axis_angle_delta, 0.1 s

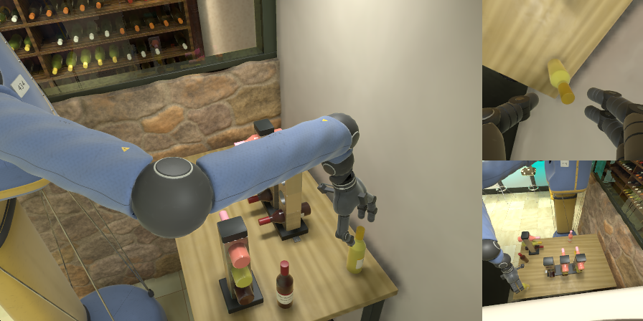R 934 -486 201, 29 -8 -95, 82 53 21, 72, tips 0 -48 176, 15 47 178, -15 46 178. Base. Camera 460 -1072 1010, 20 77 -61, 95 -31 -8

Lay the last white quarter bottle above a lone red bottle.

position: 0.0 0.0 0.2; rotation: -0.40 -0.37 0.84 9.0; gripper: 7.2; thumb: 0.0 0.0 0.0; index: 0.0 0.1 0.0; middle: 0.0 0.0 0.0
base: 0.0 0.0 0.0
